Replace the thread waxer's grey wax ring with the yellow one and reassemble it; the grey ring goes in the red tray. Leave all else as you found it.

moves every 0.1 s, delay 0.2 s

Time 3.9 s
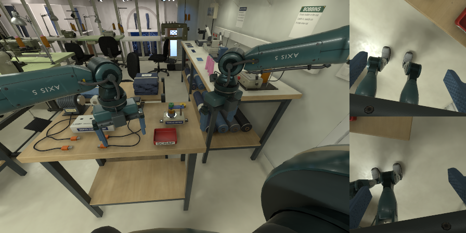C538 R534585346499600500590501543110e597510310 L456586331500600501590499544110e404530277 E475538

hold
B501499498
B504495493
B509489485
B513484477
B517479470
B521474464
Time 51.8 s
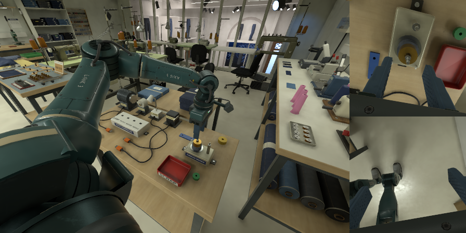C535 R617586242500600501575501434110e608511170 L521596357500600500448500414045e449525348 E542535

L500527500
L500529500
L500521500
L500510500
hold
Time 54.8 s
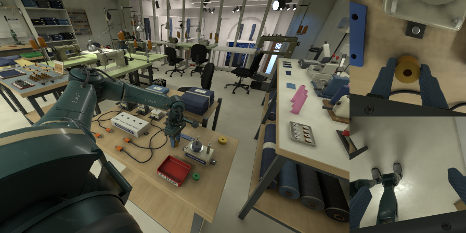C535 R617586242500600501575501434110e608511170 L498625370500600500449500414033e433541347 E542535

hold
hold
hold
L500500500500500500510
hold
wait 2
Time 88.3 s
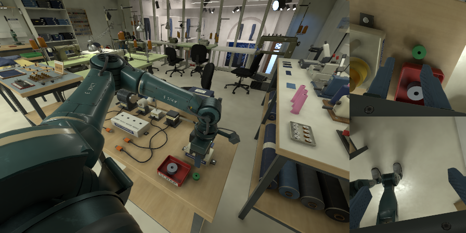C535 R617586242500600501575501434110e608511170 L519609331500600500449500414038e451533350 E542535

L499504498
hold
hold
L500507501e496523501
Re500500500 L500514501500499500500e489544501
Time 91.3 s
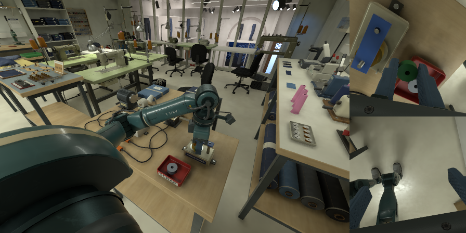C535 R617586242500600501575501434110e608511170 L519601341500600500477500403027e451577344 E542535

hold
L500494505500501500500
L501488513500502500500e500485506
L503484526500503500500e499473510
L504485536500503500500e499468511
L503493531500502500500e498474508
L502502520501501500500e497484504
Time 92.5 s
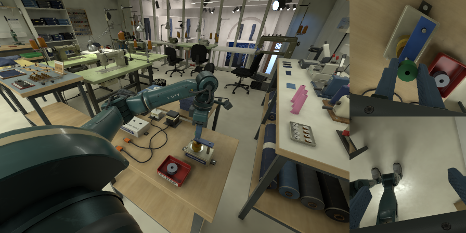C535 R617586242500600501575501434110e608511170 L521596357500600500472500404027e450564348 E542535

Le497490502
Le495479504
Le494475504
L500499500e495477503
Le495477502
Le496479501
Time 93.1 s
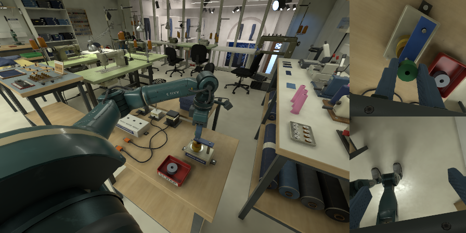C535 R617586242500600501575501434110e608511170 L521596357500600500472500404027e448557349 E542535

L500500501e497479501
Le497478500
Re499501499 Le498478500
Le499474499
L500499500e499475498
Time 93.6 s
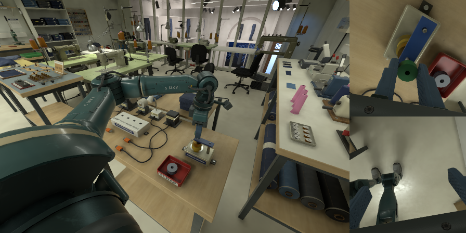C535 R617586242500600501575501434110e608511170 L521596357500600500472500404027e446546350 E542535

Le500481498
L500499500
hold
hold
L501503500
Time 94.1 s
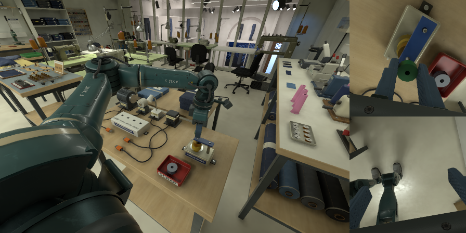C535 R617586242500600501575501434110e608511170 L521596357500600500472500404027e447535349 E542535

L502506500500501500500
L501507500500508500500
L500506500500515500500
L500505500500517500500
L500505500500515500500
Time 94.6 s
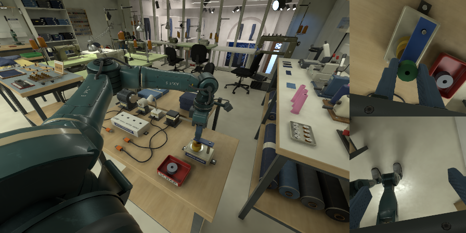C535 R617586242500600501575501434110e608511170 L521598357500600500461499408027e447536350 E542535

L500504500500509500500
hold
hold
L500501500500524500500
L499501500500549499500
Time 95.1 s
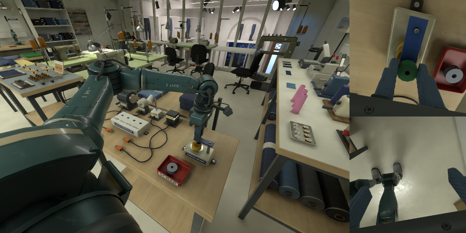C535 R617586242500600501575501434110e608511170 L521599357500600500448500415027e447537350 E542535

L499501500499558499500e498501500
L499501500499558500500
L500501500499559500500
L500501500499559500500
L500501500499558500500e500500500
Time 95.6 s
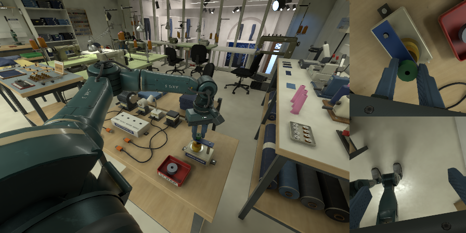C535 R617586242500600501575501434110e608511170 L521600356500600500401500487027e447538350 E542535

L500501500499559500500
L500501500499558500500
L500501500499559500500
L501501500498558500500e501500500
L501501500498559500500
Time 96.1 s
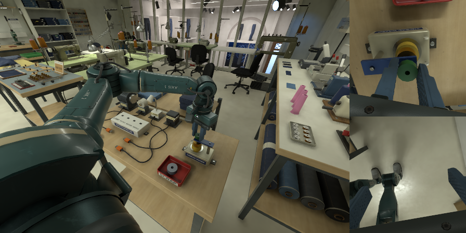C535 R617586242500600501575501434110e608511170 L520600356500600501442499582027e446539350 E542535

L501501500499559500500
L501501500498559500500
L501501500498558500500e501499500
L501501499498558500500
L501501499498559501500
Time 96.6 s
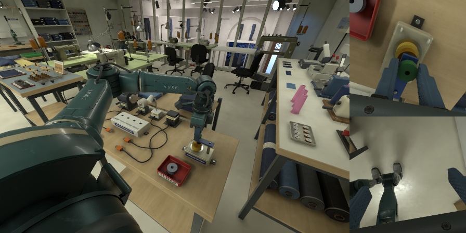C535 R617586242500600501575501434110e608511170 L520600357500600501546499589027e446540350 E542535

L501501499498559501500
L501501499498559501500
L501501499498559501500
L501501499499558501500e501498500
L501501498499559501500
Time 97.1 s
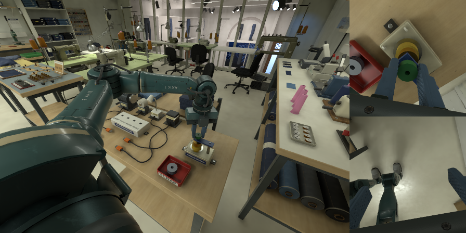C535 R617586242500600501575501434110e608511170 L521600357501600501600499500027e446540350 E542535

L500501498499558501500
L500501498499554501500
L500501499499534501500
L500501499499513501500
hold
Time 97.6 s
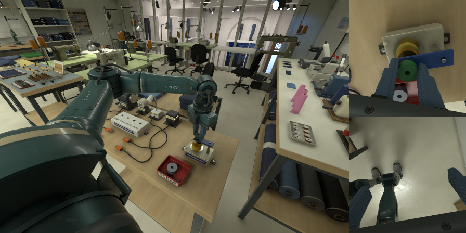C535 R617586242500600501575501434110e608511170 L521600357501600501552500415027e446540350 E542535

hold
L499501499500500500510
L499501499500500500509
hold
hold
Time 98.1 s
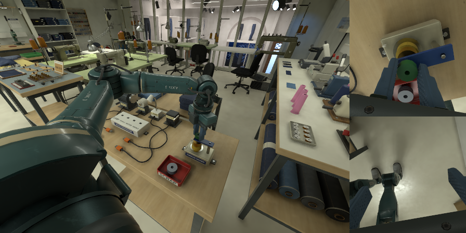C535 R617586242500600501575501434110e608511170 L521600357500600501547500412037e446541350 E542535

L500500500499496500500
L500500500500475500500
L500500500501454501500e501496500
L499499500501444501500
L500499500501442500500
